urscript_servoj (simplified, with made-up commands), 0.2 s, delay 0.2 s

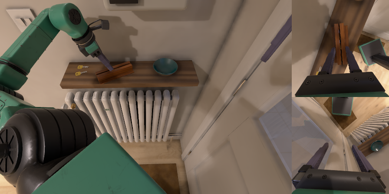R joints 134 9 -100 71 132 -102 63, 451 3 1291, 0 0 -100, 0 100 0, 80. L joints 130 118 -113 91 -94 86 -42, 352 503 1060, 35 -9 -93, -31 -95 -3, 33. Torso joints 851. Camera 106 55 1476, 44 42 -80, 69 -73 0
right: servoj([2.3406, 0.1551, -1.7489, 1.2440, 2.3078, -1.7715, 1.0966])
right: rq_move(0)
left: servoj([2.2708, 2.0512, -1.9789, 1.5935, -1.6485, 1.5041, -0.7341])
left: rq_move(149)
set_torso([0.851])

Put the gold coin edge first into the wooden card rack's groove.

right: servoj([2.3396, 0.1554, -1.7496, 1.2456, 2.3072, -1.7698, 1.0969])
left: servoj([2.2928, 2.0607, -1.8080, 1.5599, -1.6577, 1.6944, -0.7955])
left: rq_move(75)
